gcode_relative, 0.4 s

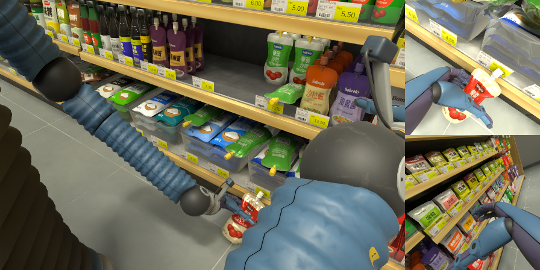R 797 -18 657, 45 86 -26, 89 -46 0, 116, tips 15 -27 139, 23 111 142, 6 111 142, -11 111 137. L 683 285 92, 78 -25 -57, 0 -91 41, 86, tips 15 9 142, 23 -92 142, 6 -92 142, -10 -92 137. Camera 468 -317 866, 10 81 -58, 99 -13 -2

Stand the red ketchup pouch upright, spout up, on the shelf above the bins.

T2 G91 G1 X-2.5 Y-0.9 Z-4.7 A3.6 B-1.4 C-2.6 S85.6
